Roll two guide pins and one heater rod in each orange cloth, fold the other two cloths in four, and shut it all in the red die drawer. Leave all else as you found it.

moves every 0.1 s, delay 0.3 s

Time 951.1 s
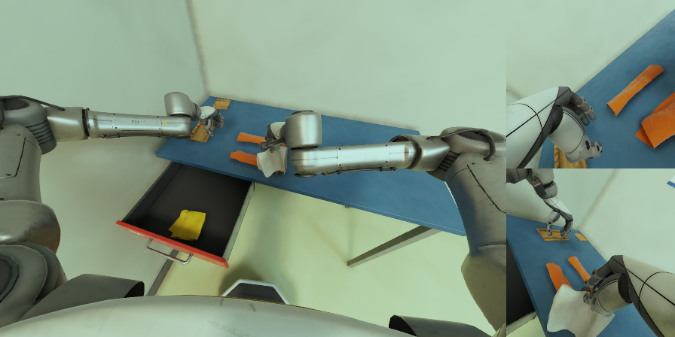C550 R519606359498599514481486597000t519552631i529563636m506561636r489555632e617564311 L459620406508599514456516411040t514477634i525421635m506422635r488421631e385551318 E506550

Rt504530482
Rt504530482
Rt504530482
Rt504530482
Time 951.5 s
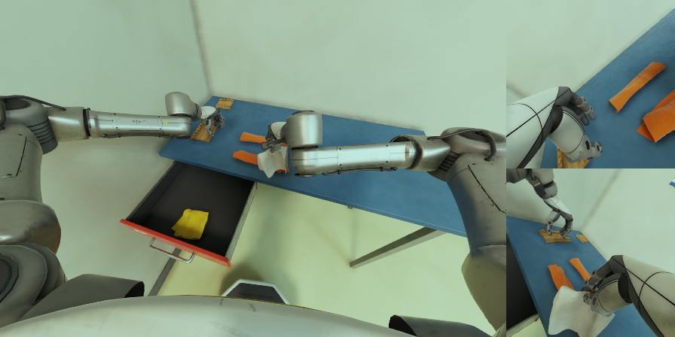C551 R518606359497599514481486597000t519552631i529563636m506561636r489555632e612564311 L458620405507599513456515411040t514477634i525421635m506422635r488421631e380551316 E506550

Rt504530482
Rt504530482
Rt504530482
Rt504530482
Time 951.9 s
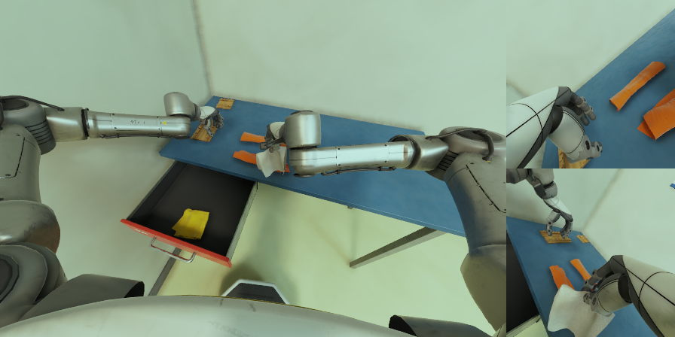C550 R518606359497599514481486597000t519552631i529563636m506561636r489555632e613564311 L458620405508599514456516411040t514477634i525421635m506422635r488421631e381551317 E506550

Rt504530482 E501501
Rt504530482 E510512
Rt504530482 E524530
Rt504530482 E534542
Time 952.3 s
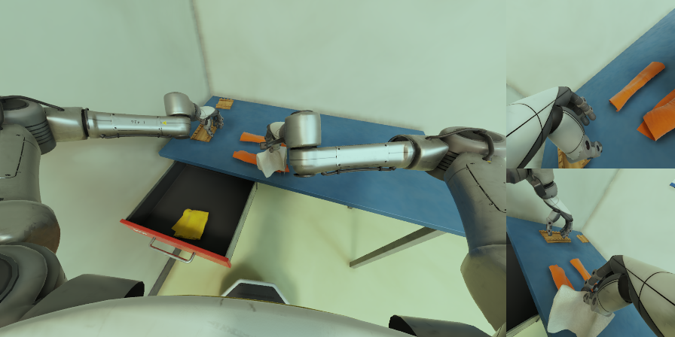C550 R518606359497599514481486597000t519552631i529563636m506561636r489555632e613564311 L458620405507599514456515411040t514477634i525421635m506422635r488421631e381551317 E506550

Rt504530482 E530537
Rt504530482
Rt504530482
Rt504530482
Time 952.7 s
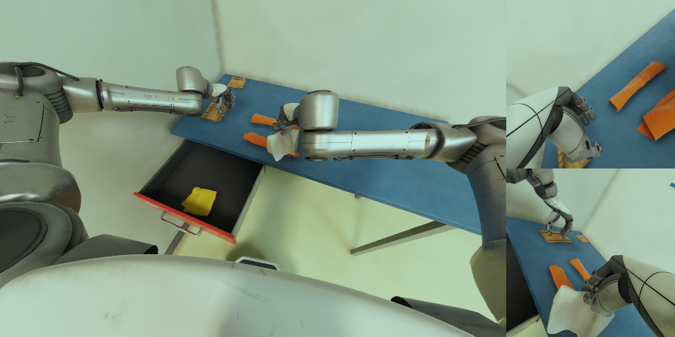C557 R530604359498599514490486598000t519552631i529563636m506561636r489555632e620562302 L475618410509599513448515416040t514477634i525421635m506422635r488421631e390549329 E512557

Rt504530482
Rt504530482
Rt504530482
Rt504530482
Rt504530482
R493500498501501500500t504530482
R484502498503503500500t504530482
R478503498505504500500t504530482
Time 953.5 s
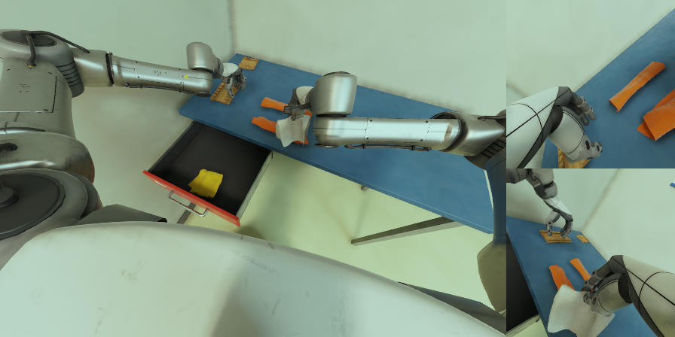C560 R536603358499599514494486599000t519552631i529563636m506561636r489555632e623561298 L483617412509599512444515418040t514477634i525421635m506422635r488421631e394548335 E514560

R477504498505504500500t504530482
R478505497504504500500t504530482
R478506497504504500500t504530482
R479507498505504500500t504530482e476510512
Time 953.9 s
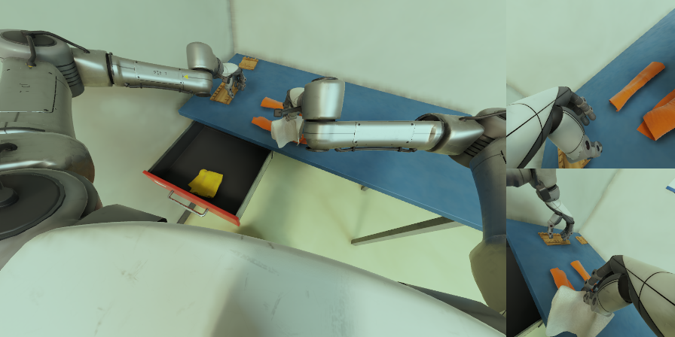C560 R530603358500598518498482598000t519552631i529563636m506561636r489555632e617564301 L483617412509599512444515418040t514477634i525421635m506422635r488421631e394548335 E514560

R480507498505504500500t504530482
R480507498504504500500t504530482
R480508497504504500500t504530482
R480509497505504499500t504530482
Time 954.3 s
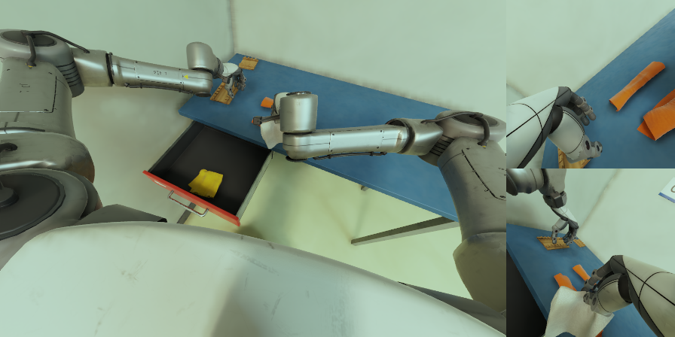C560 R521606358501597524504476597000t519551631i529563636m506561636r489555632e607570307 L483617412509599512444515418040t514477634i525421635m506422635r488421631e394548335 E514560

R480510498505504499500t504530482
R479511498504504499500t504530482e473509507
R479512498504504499500t504530482e473509506
R479513498505504500500t504530482e473511504
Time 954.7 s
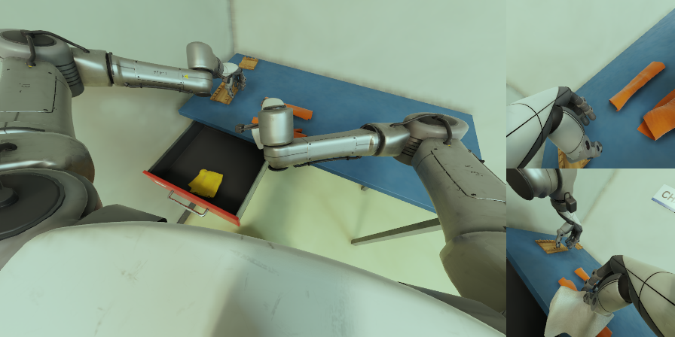C560 R512610357503595530510470595000t519551631i529563636m506561636r489555632e596575310 L483617412509599512444515418040t514477634i525421635m506422635r488421631e394548335 E514560

R481514498505504500500t504530482
R484514498504504499500t504530482
R486514497504504499500t504530482
R489514497504504500500t504530482
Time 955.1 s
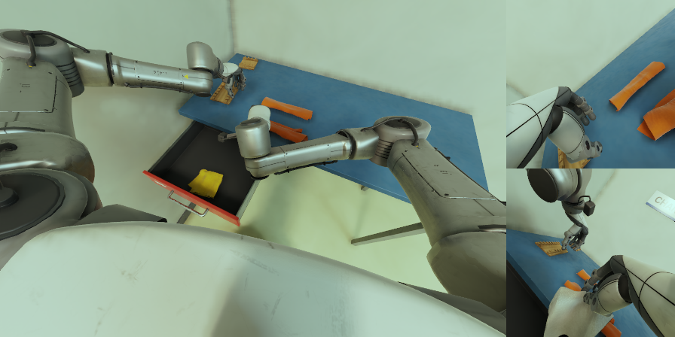C560 R502616357506593537516463591000t519551631i529563636m506561636r489555632e582581313 L483617412509599512444515418040t514477634i525421635m506422635r488421631e395548335 E514560

R493514497503504500500t504530482
R495514498502503500500t504530482
R495514498502503500500t504530482e489506498
R495514497502503499500t504530482
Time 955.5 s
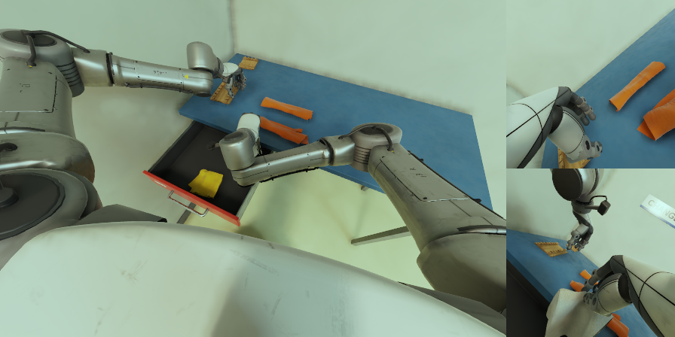C560 R497622357509591541520458588000t519551631i529563636m506561636r489555632e575585312 L483617412509599512444515418040t514477634i525421635m506422635r488421631e395548335 E514560

R497514497502503499500t504530482
R498515498502503500500t504530482
R499515498502503500500t504530482
R500510498t504530482
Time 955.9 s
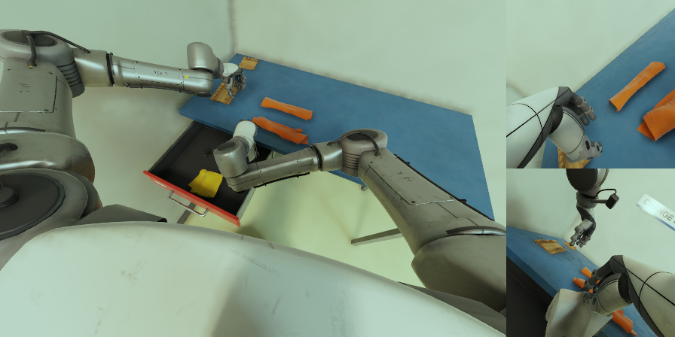C560 R494628357512589543524455586000t519551631i529563636m506561636r489555632e570589311 L483617412509599512444515418040t514477634i525421635m506422635r488421631e395548335 E514560

Rt504530482
R500500498t504530482
Rt504530482
Rt504530482
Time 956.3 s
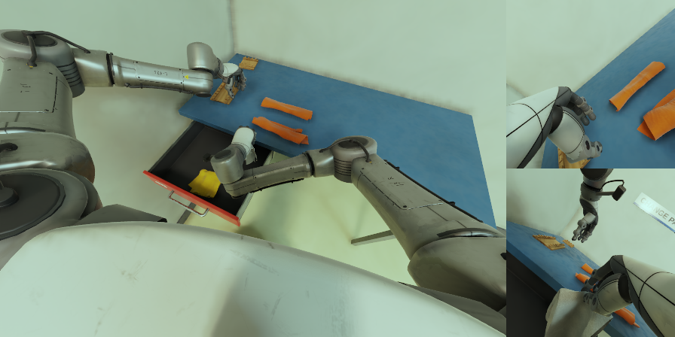C560 R494634357514588545527453584000t519551631i529563636m506561636r489555632e567593309 L483617412509599512444515418040t514477634i525421635m506422635r488421631e395548335 E514560

Rt504530482
Rt504530482
Rt504530482
Rt504530482
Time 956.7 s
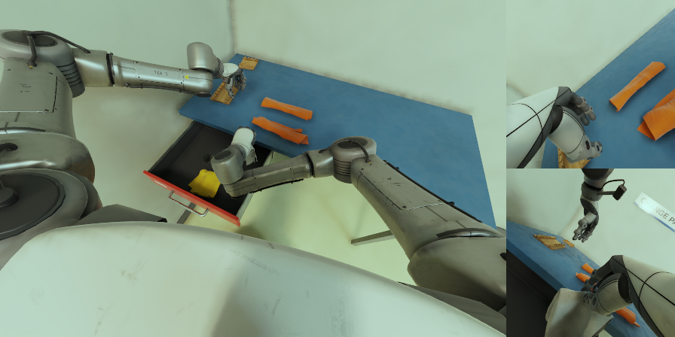C560 R493635357514588545527453584000t519551631i529563636m506561636r489555632e567593309 L483617412509599512444515418040t514477634i525421635m506422635r488421631e395548335 E514560

Rt504530482
R501499499499500500500t504530482
R500501498494500502500t504530482
R500504497488499504500t504530482e507498501
R500505497485498505500t504530482
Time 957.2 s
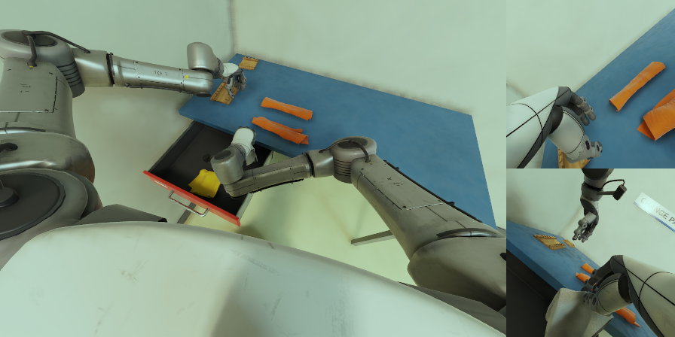C560 R493635357514588545527453584000t519551631i529563636m506561636r489555632e567593309 L483617412509599512444515418040t514477634i525421635m506422635r488421631e395548335 E514560

R499506497484498505500t504530482
R499506496484498505500t504530482
R499506495484498505500t504530482
R498506495484498505500t504530482
